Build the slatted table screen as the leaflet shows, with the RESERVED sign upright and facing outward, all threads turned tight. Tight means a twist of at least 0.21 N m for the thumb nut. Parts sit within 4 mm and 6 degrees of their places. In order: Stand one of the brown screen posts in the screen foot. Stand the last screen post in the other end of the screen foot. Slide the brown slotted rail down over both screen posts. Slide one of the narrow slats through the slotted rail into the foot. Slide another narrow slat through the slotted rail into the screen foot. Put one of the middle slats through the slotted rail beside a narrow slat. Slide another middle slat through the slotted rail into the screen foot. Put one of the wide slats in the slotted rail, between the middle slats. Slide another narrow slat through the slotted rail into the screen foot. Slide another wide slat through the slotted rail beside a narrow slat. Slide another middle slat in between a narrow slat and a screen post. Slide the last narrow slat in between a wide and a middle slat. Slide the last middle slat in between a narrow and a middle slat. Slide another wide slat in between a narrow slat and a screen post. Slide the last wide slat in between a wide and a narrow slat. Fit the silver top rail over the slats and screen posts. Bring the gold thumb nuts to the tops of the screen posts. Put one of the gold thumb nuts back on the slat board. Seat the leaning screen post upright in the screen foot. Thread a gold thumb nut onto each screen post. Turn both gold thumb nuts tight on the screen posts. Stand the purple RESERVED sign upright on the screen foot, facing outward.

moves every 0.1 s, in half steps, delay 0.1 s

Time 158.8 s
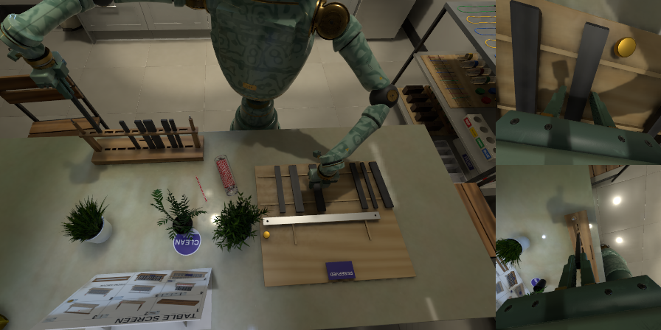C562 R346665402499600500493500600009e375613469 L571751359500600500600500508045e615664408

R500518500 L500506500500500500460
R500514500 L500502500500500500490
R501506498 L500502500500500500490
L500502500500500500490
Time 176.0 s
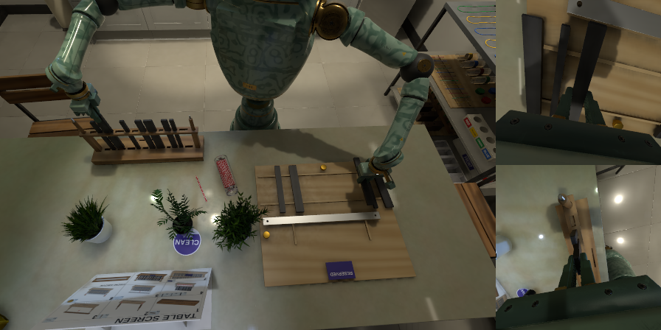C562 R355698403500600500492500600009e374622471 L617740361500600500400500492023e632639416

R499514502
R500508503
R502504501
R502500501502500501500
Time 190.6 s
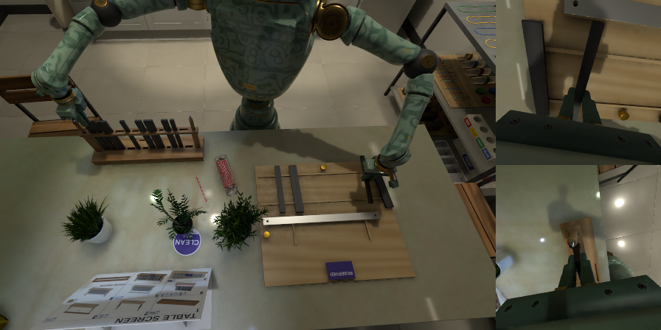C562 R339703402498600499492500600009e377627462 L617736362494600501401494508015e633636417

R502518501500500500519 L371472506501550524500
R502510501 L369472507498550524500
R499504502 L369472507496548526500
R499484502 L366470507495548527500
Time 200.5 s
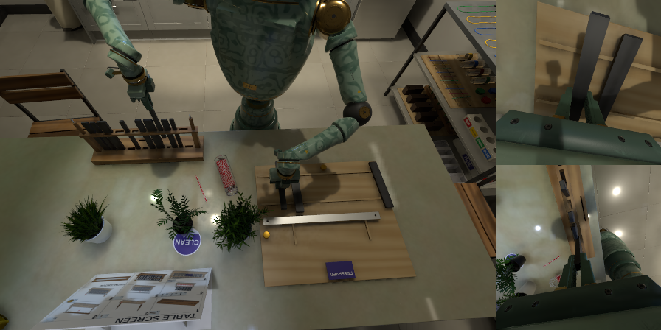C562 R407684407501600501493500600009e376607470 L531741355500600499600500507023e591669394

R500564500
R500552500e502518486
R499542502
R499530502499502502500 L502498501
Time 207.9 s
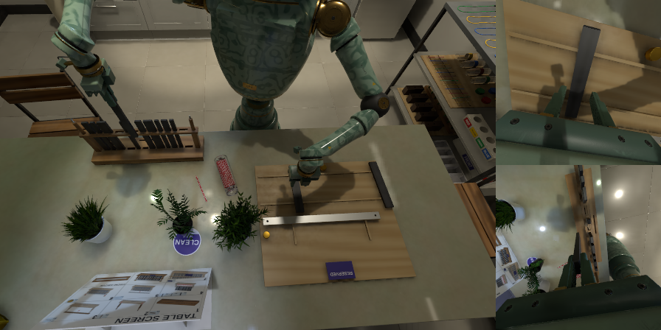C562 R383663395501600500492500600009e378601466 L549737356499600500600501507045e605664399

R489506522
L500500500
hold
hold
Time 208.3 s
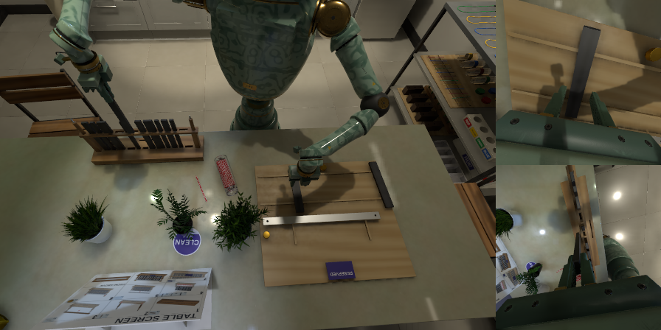C562 R381664398499600500493500600009e377601471 L549737356499600500600501507045e605664399

hold
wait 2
R499502507 L500510500
R498504514 L502524501498500499500
R501508524 L500540503
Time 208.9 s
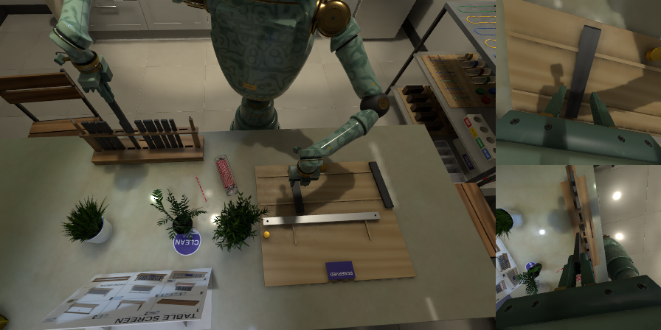C562 R381664399499600500493500600009e377601471 L549738356499600500600501507045e605664399

R501510530 L500550503498498499500
R501510527e488522529 L502550501
R500510518500500500500e491520516 L502540501500500500500
R501514508e495514509 L500526500
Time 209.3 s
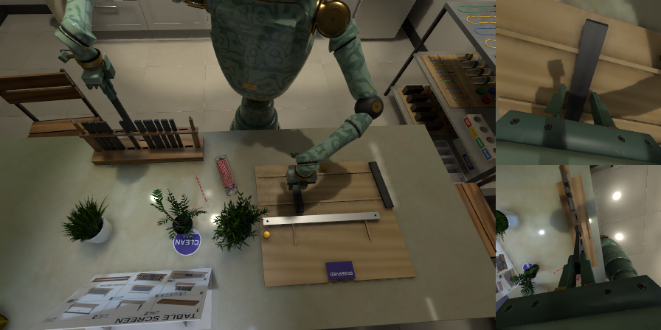C562 R381666404499600500493500600009e375604476 L549748356500600500600500508045e602669400

R500518503 L500516500500500500460
R500520500 L502506501500500500460
R500516500 L502502501500500500490
L502502501500500500490
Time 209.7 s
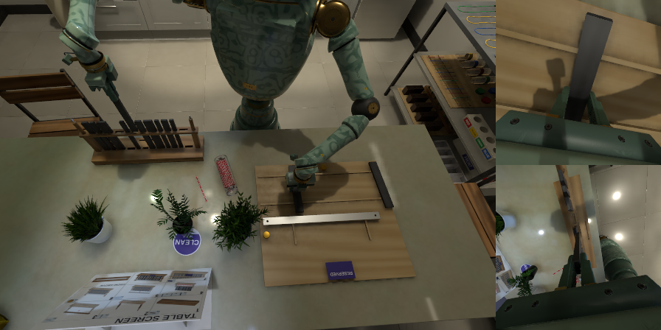C562 R381670405499600500493500600009e374607477 L549751356500600500600500508033e600670400

R502502501 L502502501500500500490
hold
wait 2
R500508500 L502492501
R500522500 L502480501
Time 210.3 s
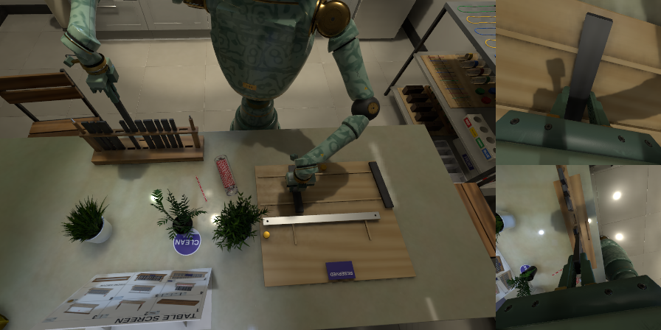C562 R381671405499600500493500600009e374607477 L549751356500600500600500508033e600670400

R500540500 L501458498
R502556501 L498444499
R502566501 L498450499500500500500
R500570500499500502500 L500466500
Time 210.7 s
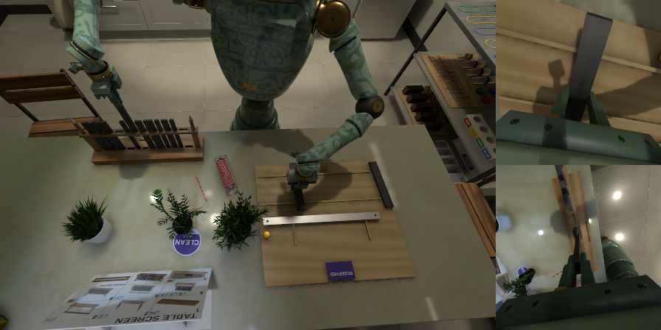C562 R381679405500600500493500600009e374611476 L549744356500600500600500507033e603667400

R500570500 L502482501
R500564500
R500552500 L500498500
R500540500e502508488
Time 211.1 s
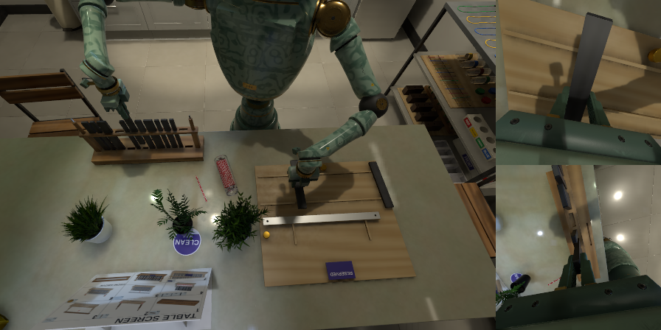C562 R381694405499600500493500600009e373616474 L549739356500600500600500507033e604665399

R500530503
R500522503
R500514500
R500510500
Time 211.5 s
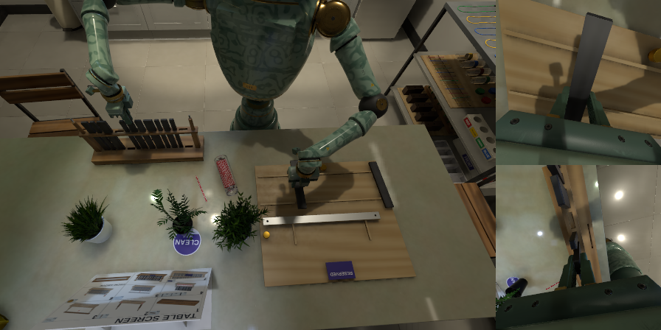C562 R381701405499600499493501600009e374618472 L549739356500600500600500507033e604665399

hold
hold
hold
R500502500 L485490506500490506500
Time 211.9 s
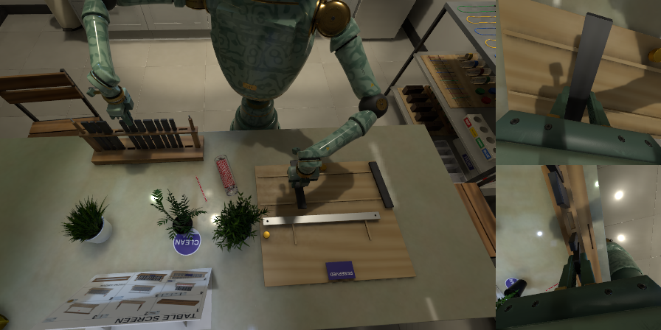C562 R381703405499600499493500600009e374619472 L549739356500600500600500507033e604665399

R500508500 L464480509504478514500
R499516502 L432466516511462525500
R499520502 L407452521516448534500
R499518502 L390442525522438539500
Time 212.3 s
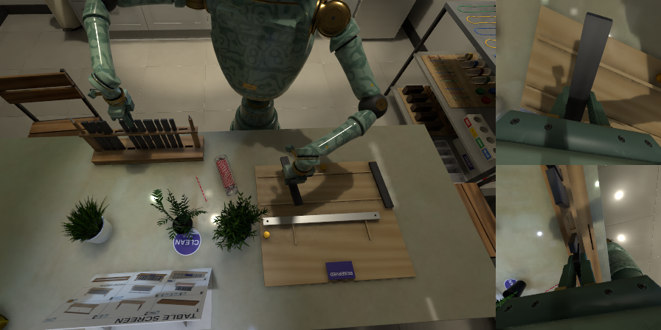C562 R381705405499600500493500600009e374620471 L538734358487599504595512528033e604665399

R500512500500500500519 L382438528529434540500
R502504501 L379436529536436541500
R502492501 L381434525540438539500
R499468502 L383434527547440537500
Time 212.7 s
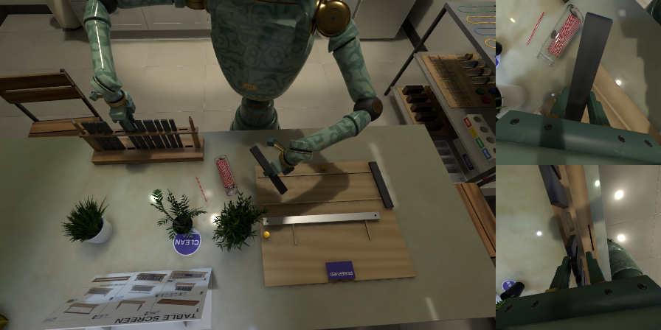C562 R381707405500600500493500600028e374621470 L514721364456589512566523572033e600667397

R503448500 L386434527548444536500
R519434496498492496500 L403444522544456529500
R542432488498482490508 L428456517536468523500
R575446477494468482500 L460474510521482512500
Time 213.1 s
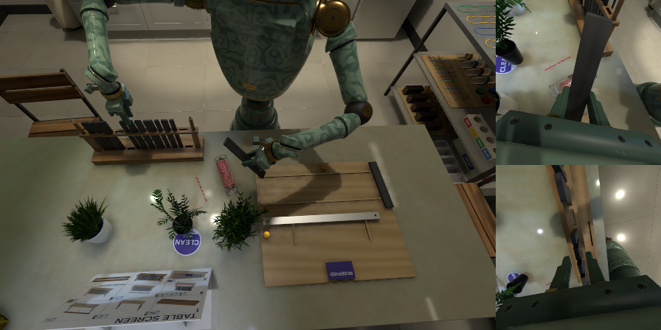C562 R384696404501600498489502599028e373618473 L492708369433571519532505595033e593670396

R603460464489454475500e507492477 L482490506508492506500
R617472460485448474500e510496467 L496496502
R624474458481446473500e511506462
R627476458478446471500e512512461 L502498501500500500500
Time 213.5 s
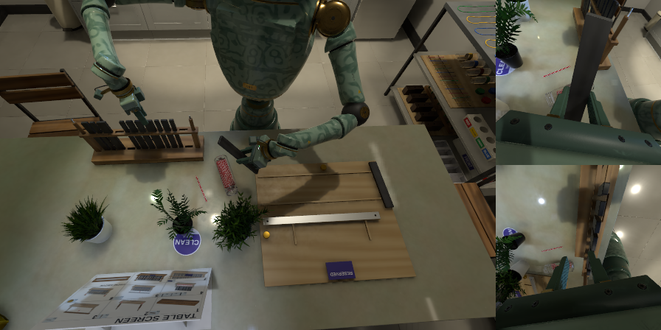C562 R405688397519598494459514590036e375615469 L488706370428567519526501597033e591672396

R627476458475446471500 Le496506505
R628474457471446473500 L500500500
R630474458467448474500
R628472457464452475500
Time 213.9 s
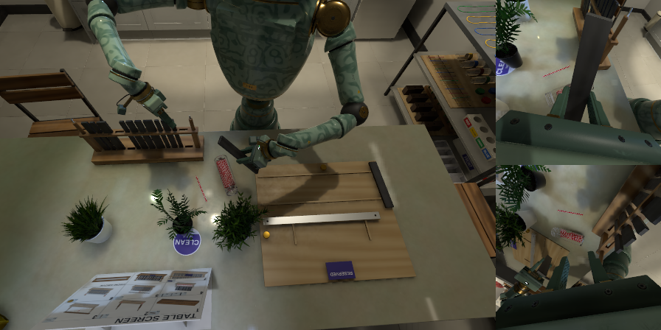C562 R432683388542590489433539563036e378619460 L488706370428567519526500597033e590673397

R626474457462454473500e526532451
R621480459464460477500e531530448
R612488464470470483500e534534450
R587500471481482489500e532526456
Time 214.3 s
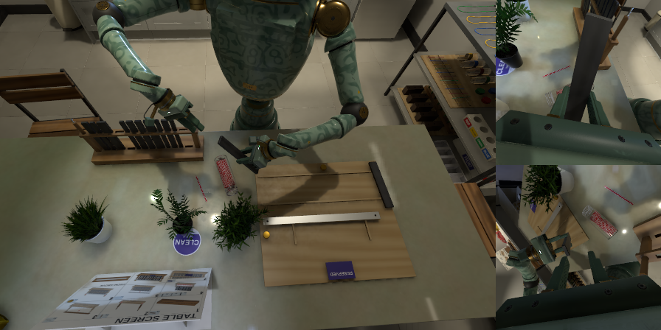C562 R458678379561578484427563528036e383625449 L488706370428567519526500597033e590673397

R557510483490492494500
R528508492
R511502496
hold
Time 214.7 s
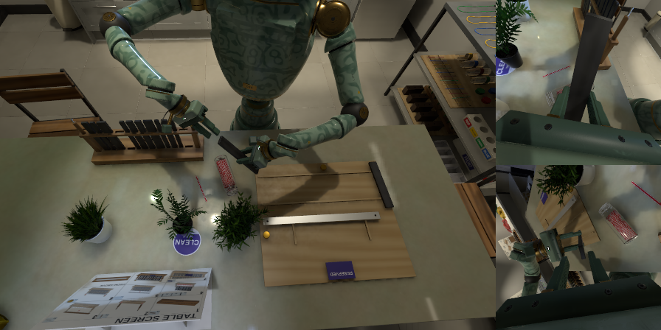C562 R468679375565574483428567519036e389629442 L488706370428567519526500597033e590673397

hold
hold
R504506501
R510514501
R520528501
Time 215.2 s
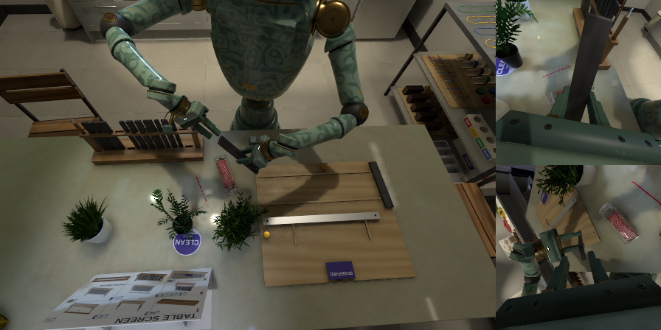C562 R469681375565574483428567519036e389629442 L488706370428567519526500597033e590673397

R528538500498498499500
R534544500
R533540499
R526532501
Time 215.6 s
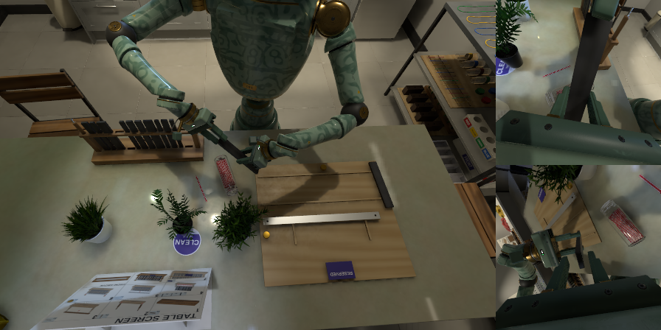C562 R475689375566574483429568518036e392634439 L488706370428567519526500597033e590673397

R514520502499500502464
R507508501
hold
hold
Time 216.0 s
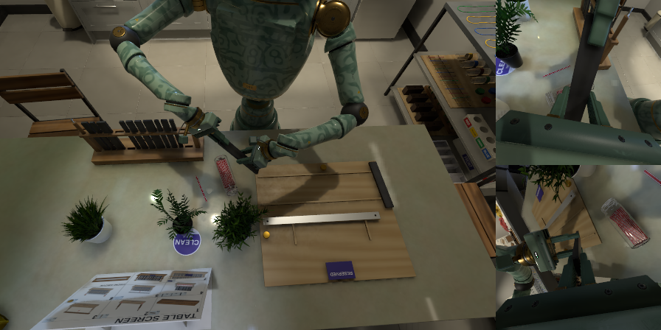C562 R478692375565574483428567518009e394637437 L488706370428567519526500597033e591673397

L499498502500500500514
hold
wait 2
L503498500
R497498503503502500500 L510490498
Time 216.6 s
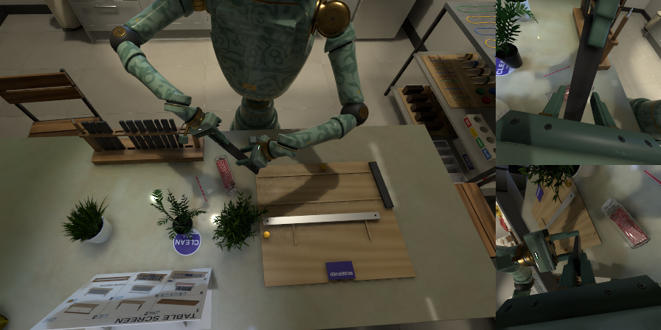C562 R478692375565574483428567518009e394637437 L488706370428567519526500597047e590673397

R489492507506506502500 L522482495
R467478517518518510500e486452507 L549474489504494495500
R444462526533534517500e480420512 L578472482511488491500
R424448538543550523500e479396519 L603484480518478481500
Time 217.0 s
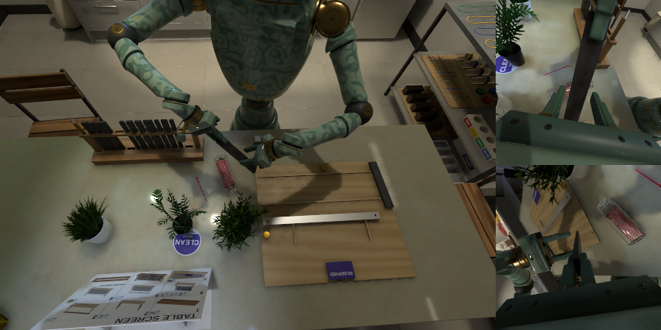C562 R475691376562577483428564527009e393632438 L494703368429568518524499597047e595670397

R409440543548562530500 L620502479525470474500
R402432545547568534500 L630508476529462469500
R400432547543570536500 L634514475529458469500
R400434547534572537500e507394538 L637514474526458469500
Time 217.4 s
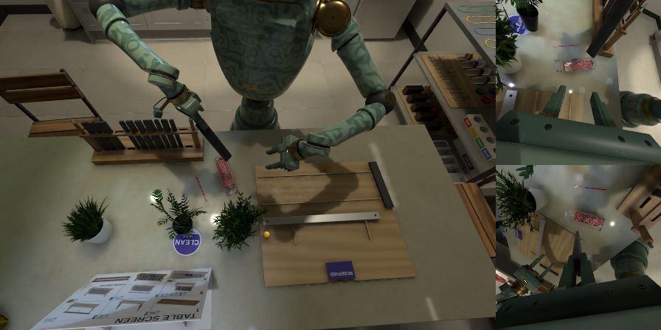C562 R456678385538592489440534572009e389609444 L518701363437576516502481598047e610659399

R400434547530574539500e515394541 L640514474524456468500
R414446553521564534500e509424542 L636514476523454470500
R429462556514550527500e496458541 L636514476521454468500
R456486549509530518500e488486532 L635516480519452469500
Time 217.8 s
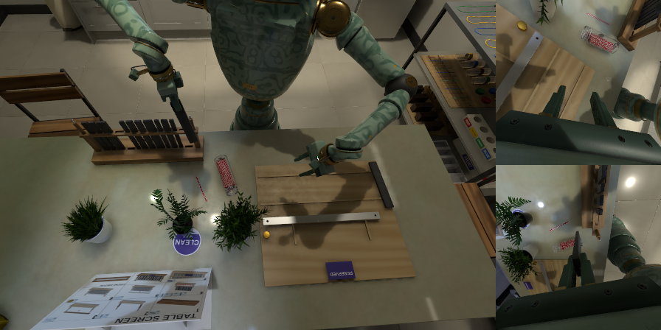C562 R436665394509600496479505598009e390590453 L547704357450586512465467588047e622647405

R479502537e490496521 L635518483516452469500
R493506520503504503500 L633528495513452472500
L631538506512450473500
L632544515510448472500
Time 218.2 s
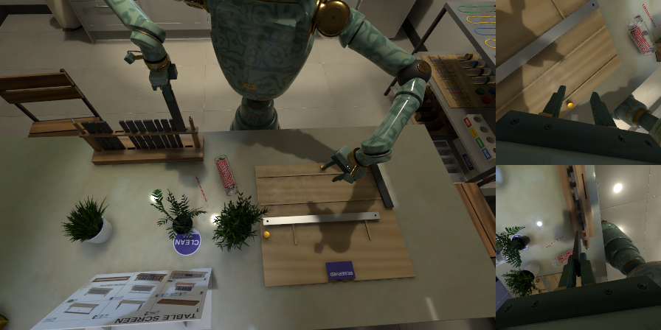C562 R430664402500600499493501600009e388588458 L575709354466593509431468565047e628639410

L629544518508448472500
L628544519505448473500
L626542518501448474500
L629542520501448474500
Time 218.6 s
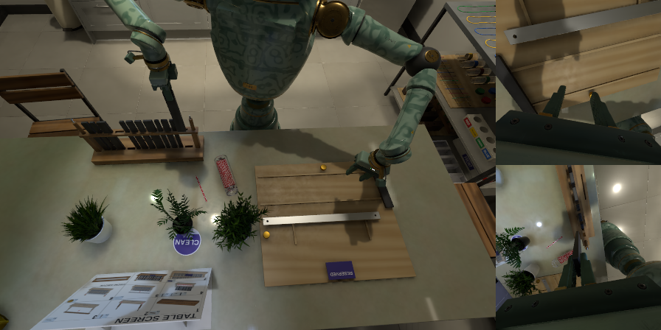C562 R430664402500600500493500600009e388588458 L602719357481598505407481531047e633633416

L628544519499450476500
L622546520497460482500
L614546518496472486500
L585544514499486492500
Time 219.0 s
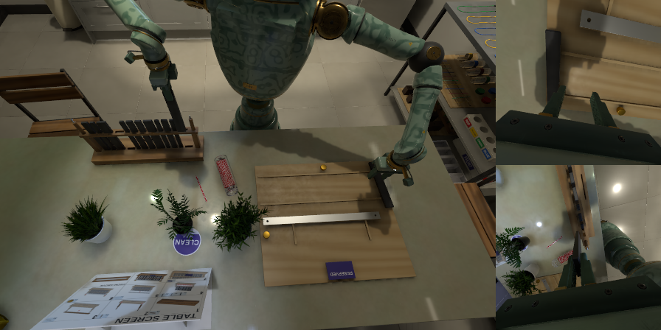C562 R430664402500600500493500600009e388588458 L629729361496600501400496496047e634631419

L552538510500496497500
L523522504
L507510501
hold
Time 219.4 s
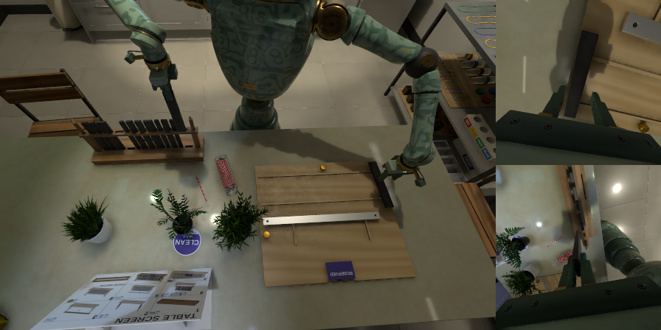C562 R430664402500600500493500600009e388588458 L642737363499600501401499489047e633636418

hold
hold
R500502506 L499510502
R500504513 L499524502
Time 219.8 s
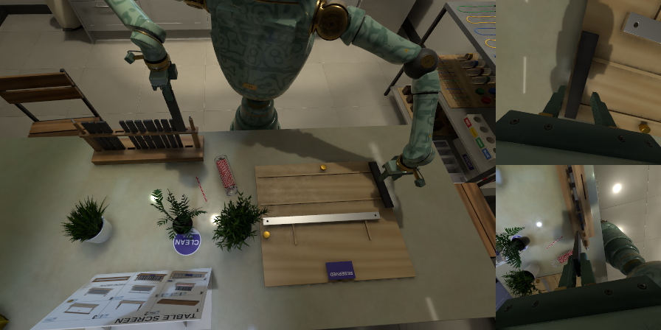C562 R430664402500600500493500600009e388588458 L643737362500600500401500489047e633636418

R499508523 L500544503
R500510528502498501500 L502554501
R499512523 L499554502498498499500
R498514514 L499544502
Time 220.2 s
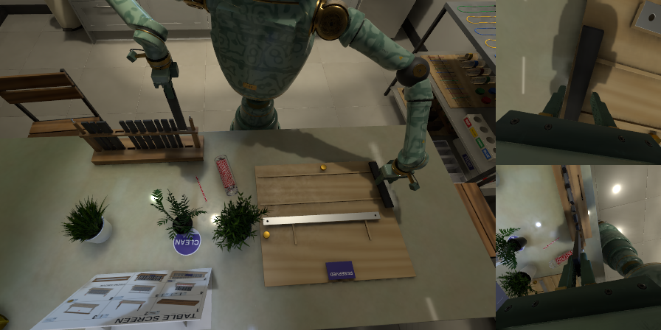C562 R430666407499600500492500600009e386589460 L643747363500600500401500489047e631643416

R499518507 L502528501
R499520502 L500516500500500500460
R500516500 L500508500500500500460
R500512500e494514498 L500502500500500500460
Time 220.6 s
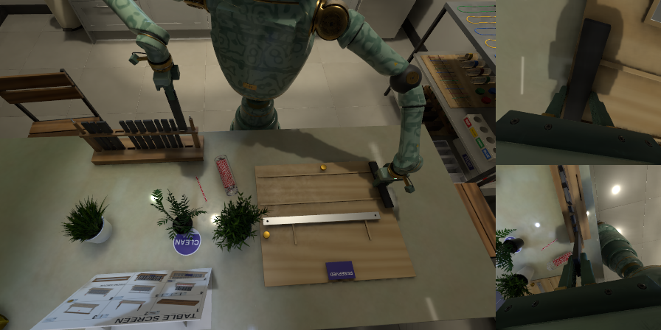C562 R430670408499600500492500600009e385590460 L642753363500600500401500488034e628649415

R500506500e493516499 L500500500500500500490
Re493516499 L500500500500500500490
L500500500500500500490
hold
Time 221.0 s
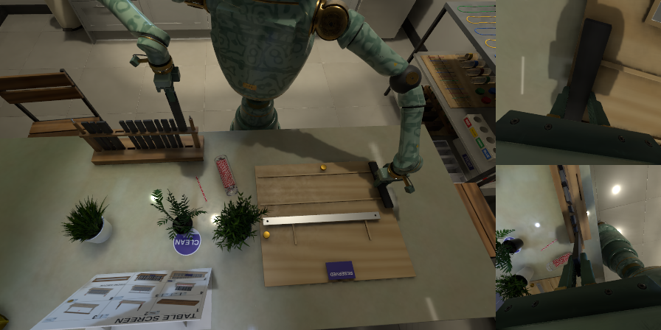C562 R430671408499600500492500600009e384593460 L643753363500600500401500488033e628650415

hold
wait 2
R502508501 L500490500
R502522501 L500476500
R499540502 L500458500
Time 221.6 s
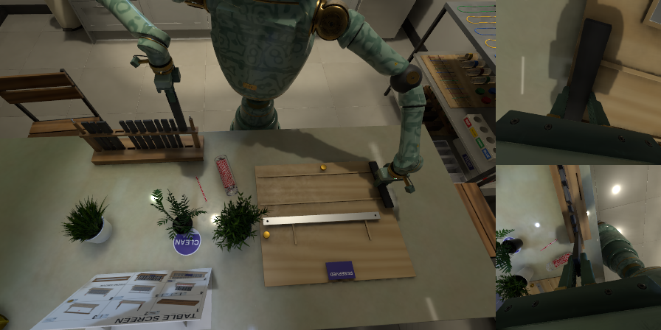C562 R430673408499600500492500600009e384594459 L643751363500600500401500488033e628649415

R499556502 L499446502
R500568500 L500450500
R500570500 L500464500
R500568500 L500482500
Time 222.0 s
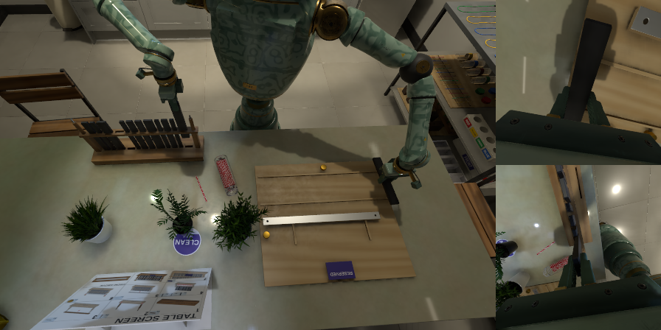C562 R430685408500600500492500600009e383600456 L642742363500600500401500488033e632640417

R500564500
R500554500
R499540502e495540493 Le500500500
R499530502e493536499
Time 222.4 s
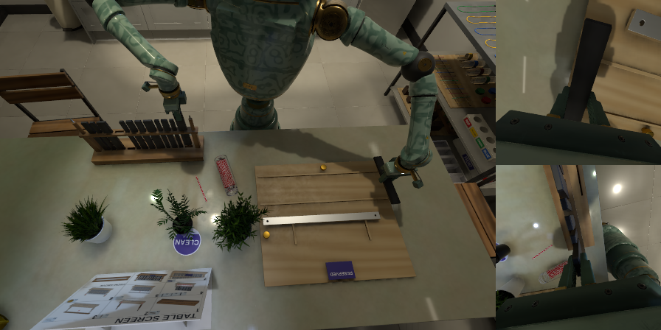C562 R430698408500600500492500600009e383608452 L643740363500600500401500488033e633639418

R499524502
R500514500
R500506500
hold
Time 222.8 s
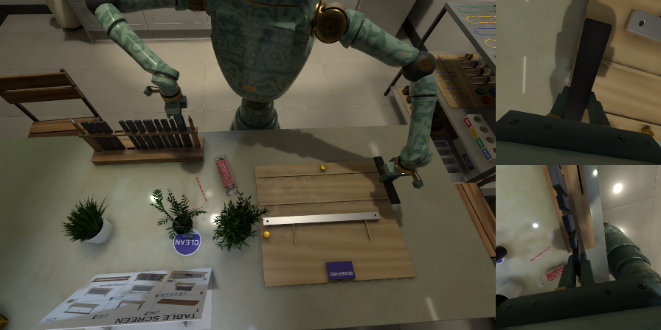C562 R430702408500600500492500600009e382614452 L643740363500600500401500488033e633639418

hold
R500500500
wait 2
R499504502 L482496503500508503500
R499510502 L458490504500516506500
